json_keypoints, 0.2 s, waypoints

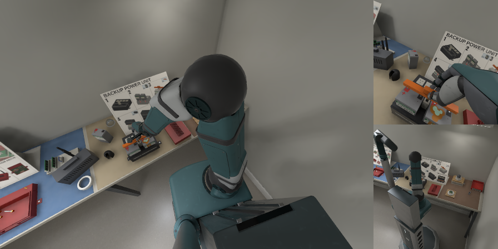R 384 333 961, -10 36 -93, 96 27 0, 5, tips 15 37 124, 21 56 125, 4 57 126. Base. Camera 7 154 1570, 53 -15 -84, -27 -96 0
{"arm": {"points": [395.9, 289.8, 1072.6, 372.0, 329.1, 961.1, 396.0, 335.9, 961.1], "thumb": [15.3, 36.7, 123.8], "index": [21.1, 56.4, 125.4], "middle": [4.2, 56.9, 125.6]}, "base": [0.0, 0.0, 0.000]}

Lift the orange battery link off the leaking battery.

{"arm": {"points": [411.4, 298.2, 1079.6, 390.8, 339.4, 968.3, 410.1, 344.6, 968.5], "thumb": [20.8, 71.7, 105.3], "index": [19.0, 30.5, 112.9], "middle": [4.3, 42.9, 118.6]}, "base": [0.1, 0.0, 0.000]}
